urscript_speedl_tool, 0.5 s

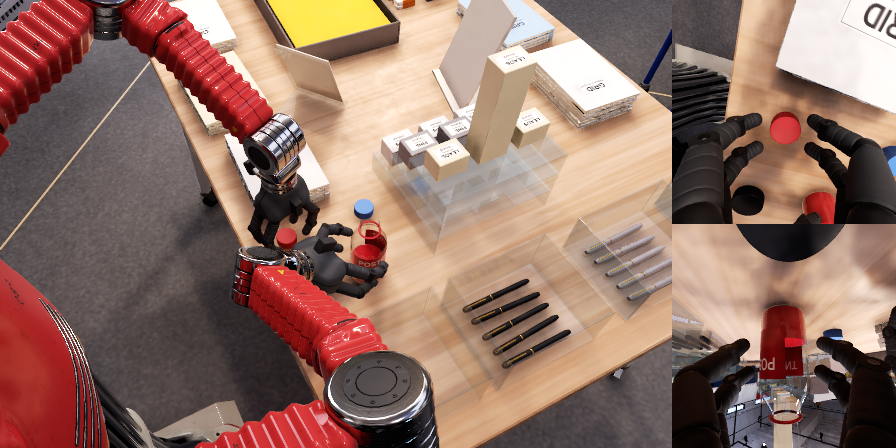R 36 825 535, 62 59 52, -64 0 77, 73, tips 18 -45 147, 18 44 147, -18 44 147, -18 -44 147. L -96 866 614, 0 100 1, 74 0 68, 49, tips 18 33 147, 18 -32 147, -18 -32 147, -18 33 147. Camera 1695, 0 81 59, 100 0 0

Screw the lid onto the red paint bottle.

speedl(in_tool([-0.008, -0.001, 0.037, 0.00, 0.00, 0.00]), a=5) # right
rq_move(89) # right
set_thumb([0.000, 0.002, 0.000]) # right
set_index([0.000, 0.001, 0.001]) # right
set_middle([0.000, 0.001, 0.001]) # right
set_ring([0.000, -0.001, 0.001]) # right
speedl(in_tool([0.000, 0.002, 0.022, 0.00, 0.00, 0.00]), a=5) # left
rq_move(158) # left
set_thumb([0.000, 0.000, 0.000]) # left
set_index([0.000, 0.000, 0.000]) # left
set_middle([0.000, 0.000, 0.000]) # left
set_ring([0.000, 0.000, 0.000]) # left
